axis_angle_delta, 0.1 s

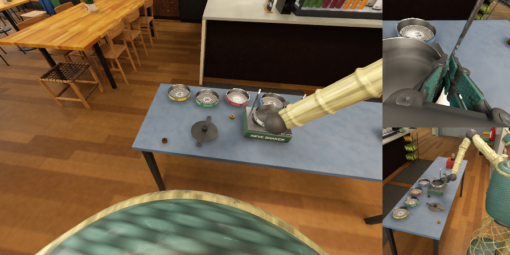R 744 -329 122, 70 -47 -53, -55 -83 1, 5. Base. Camera 126 15 701, 62 13 -77, 21 -98 0

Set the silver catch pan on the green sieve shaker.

position: 0.0 0.1 -0.8; rotation: 0.86 -0.50 0.10 0.3; gripper: 0.0
